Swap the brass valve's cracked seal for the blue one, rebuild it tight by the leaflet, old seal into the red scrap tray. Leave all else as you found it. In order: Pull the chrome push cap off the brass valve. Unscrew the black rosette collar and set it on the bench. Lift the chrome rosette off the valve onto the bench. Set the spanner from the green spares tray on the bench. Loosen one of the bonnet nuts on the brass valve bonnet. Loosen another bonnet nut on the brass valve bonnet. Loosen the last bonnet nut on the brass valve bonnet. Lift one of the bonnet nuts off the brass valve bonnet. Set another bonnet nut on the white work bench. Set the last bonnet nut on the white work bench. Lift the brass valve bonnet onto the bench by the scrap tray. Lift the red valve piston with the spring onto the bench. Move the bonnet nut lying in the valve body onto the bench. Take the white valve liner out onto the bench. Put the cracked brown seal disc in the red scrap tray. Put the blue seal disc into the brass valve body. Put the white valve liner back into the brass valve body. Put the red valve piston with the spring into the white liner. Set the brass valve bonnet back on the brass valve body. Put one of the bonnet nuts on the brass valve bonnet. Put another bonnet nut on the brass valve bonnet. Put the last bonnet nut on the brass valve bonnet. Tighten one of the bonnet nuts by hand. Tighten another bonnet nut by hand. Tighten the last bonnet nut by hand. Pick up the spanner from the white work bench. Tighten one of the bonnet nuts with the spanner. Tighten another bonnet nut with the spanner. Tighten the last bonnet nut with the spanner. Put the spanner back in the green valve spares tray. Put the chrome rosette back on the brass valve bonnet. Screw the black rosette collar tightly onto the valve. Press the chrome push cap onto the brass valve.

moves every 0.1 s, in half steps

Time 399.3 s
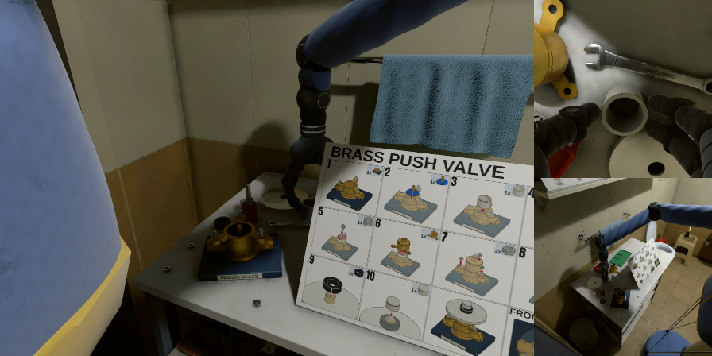C525 R522607447499600500401499485050t500464676i515536678m485536678e573476361

Rt500505500i500495500m500495500
Rt500504500i500495500m500495500
Rt500502500i500499500m500499500
Rt500506498i500496499m500496499
Rt500509497i500493498m500494498
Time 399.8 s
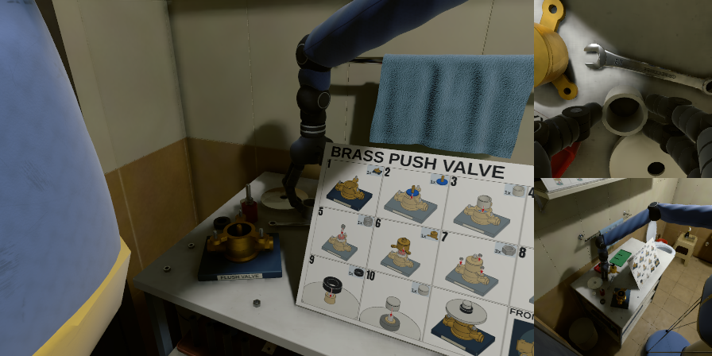C525 R522607447500600500401500485043t500467676i515533678m485532678e573476361

Rt500510497m500493498
Rt500510498i500492498m500492498
hold
R498492499
R498486499
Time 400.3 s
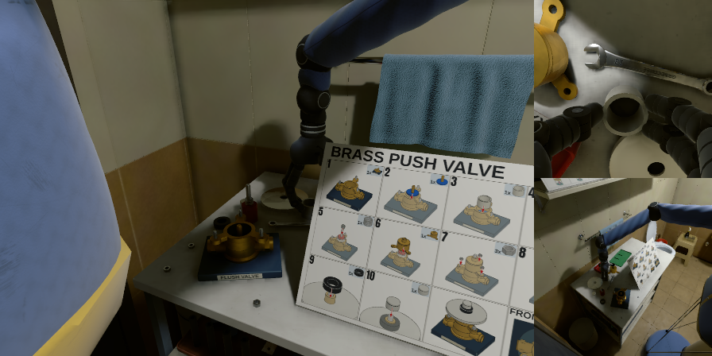C525 R522606447499600500401499485042t500468676i515532678m485532678e573475361

R498476499e498484507
R498466499e499480506
R496466501
R498482499
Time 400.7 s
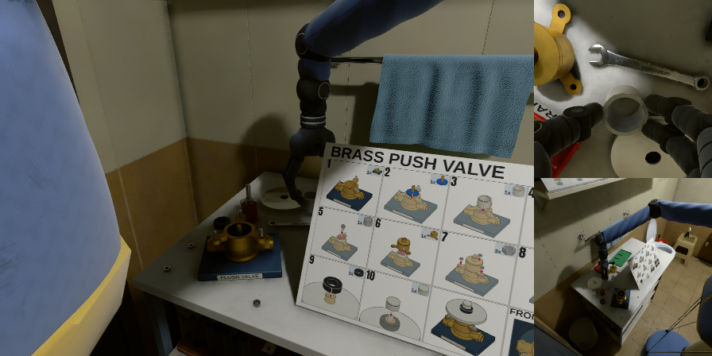C525 R522601447500600500401500485042t500468676i515532678m485532678e575471361

R498494499
hold
hold
R484476483500504498500
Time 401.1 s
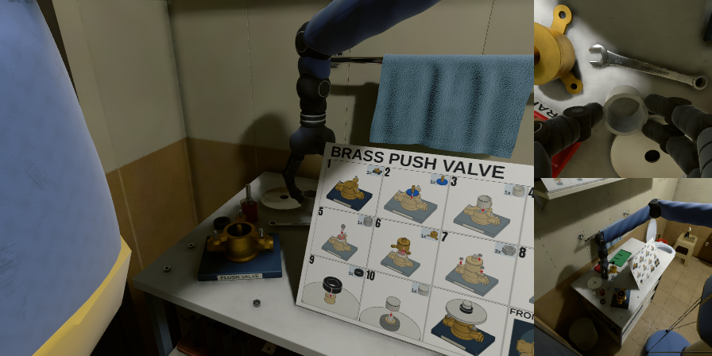C525 R522600446500600500401500486042t500468676i515532678m485532678e575471361

R468452469500508498500
R454430454500510500500
R445422443500512500500e518464491
R435430436498514500500e507446502
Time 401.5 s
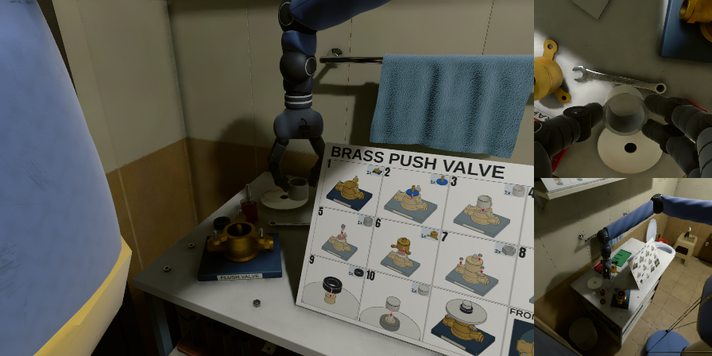C525 R512586436500600501400500494042t500468676i515532678m485532678e579465359

R427452429496514501500e499454506
R422474424496514501500e497472505
R420490419498514500500e487476514
R423496420498512500500e488484511
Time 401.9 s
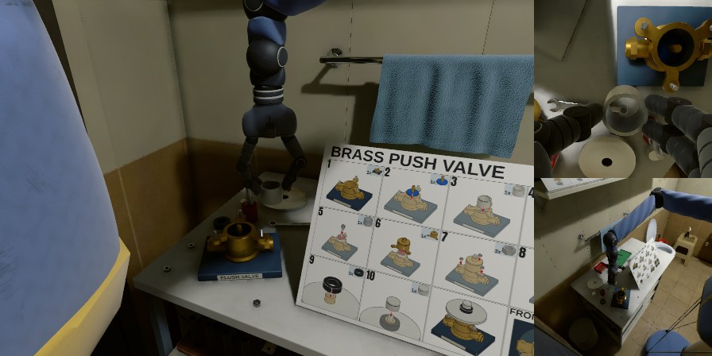C525 R495581419500600501400500505042t500468676i515532678m485532678e578456361

R428498425496512501500e488508509
R434498434497510503500e486514510
R443500442498508500500
R459498459498506500500
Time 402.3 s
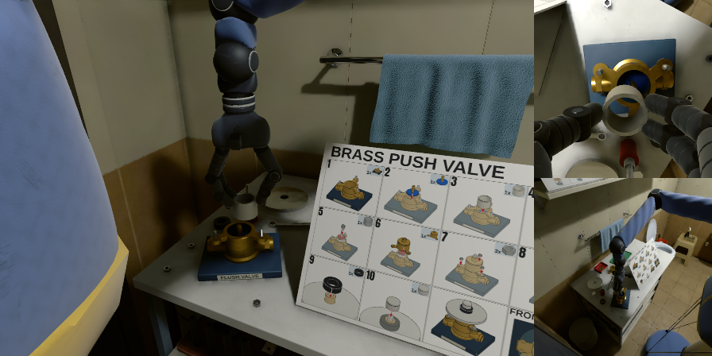C525 R483581406500600500401500512042t500468676i515532678m485532678e575457363

R473498474498504500500
R484498485
hold
hold
R498498499
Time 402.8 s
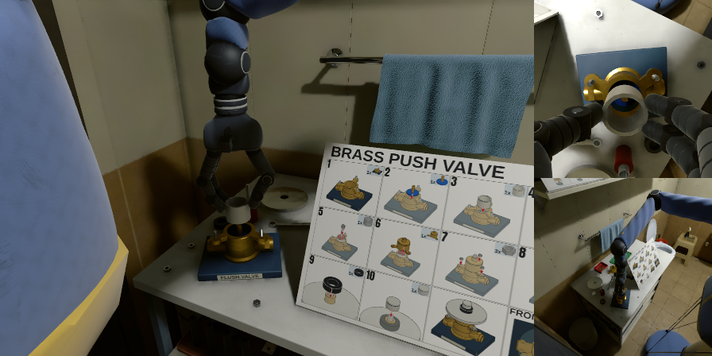C525 R480581403499600499401499513042t500468676i515532678m485532678e574458364

hold
hold
R497508497508502500500
R496518493516502498500
R496524491520500497500
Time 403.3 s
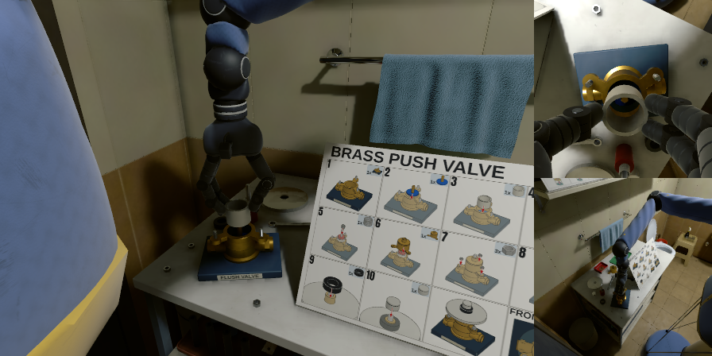C525 R480583403500600505401499514041t500468676i515532678m485532678e575460363

R496522493517500496500
R497516495512500497500
R497510497
R497504497
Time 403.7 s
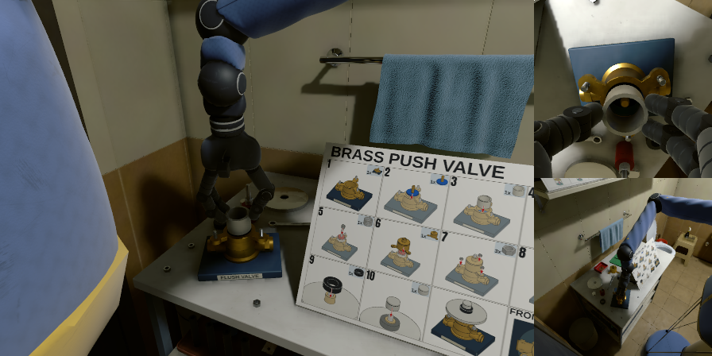C525 R480587402501599513401500514041t500468676i515532678m485532678e575464362

R497500497
R497500495
R496500493
R497500495498500500500
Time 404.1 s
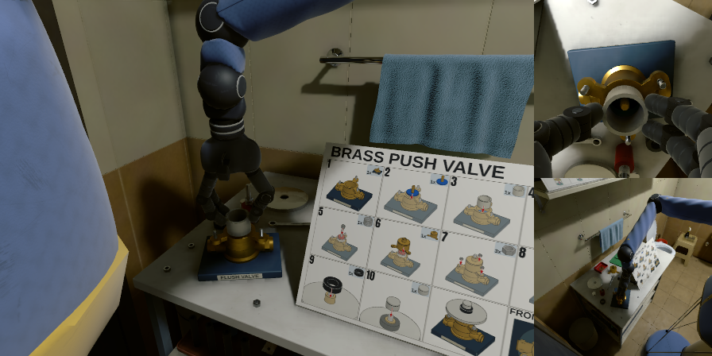C525 R480588402501599514401499514041t500468676i515532678m485532678e575464362

R498502499494500501500
R499504502490500500500
R499504506486500501500
R498502509484500502500
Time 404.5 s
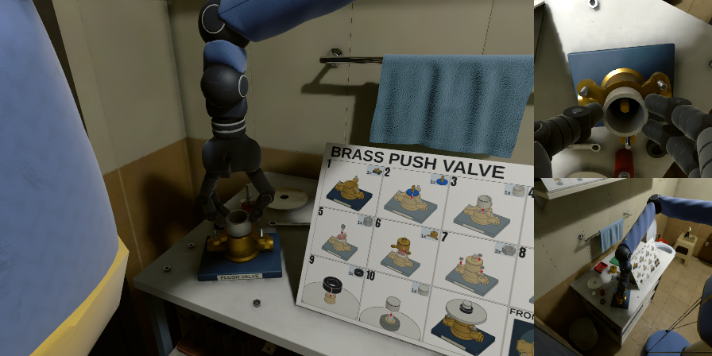C525 R480589402500600507401499514041t500468676i515532678m485532678e574465363

R498502509486500501500
R497500505492500500500
hold
hold
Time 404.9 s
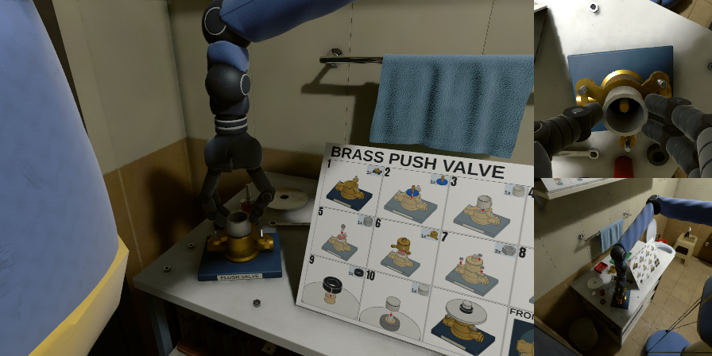C525 R480590403500600500401500514041t500468676i515532678m485531678e572465364

R500506498
R500516498e501510498
R498518499e498508500
R498512500t500507498i500494499m500495499
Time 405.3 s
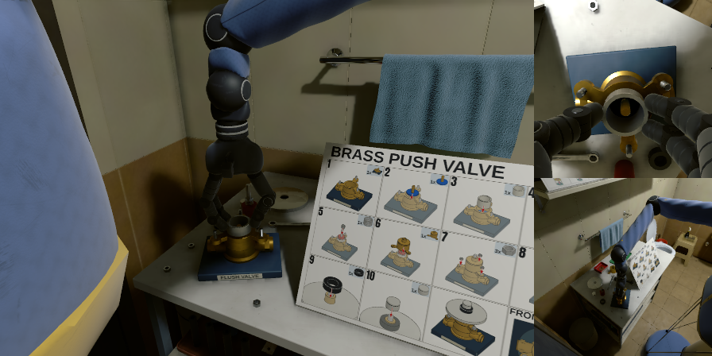C525 R480593403500600500401500514041t500468676i515532678m485531678e572466364

Rt500502500i500498500m500498500
R498500499t500499500i500501500m500501500
Rt500498500i500502500m500502500
Rt500497500i500504500m500504500
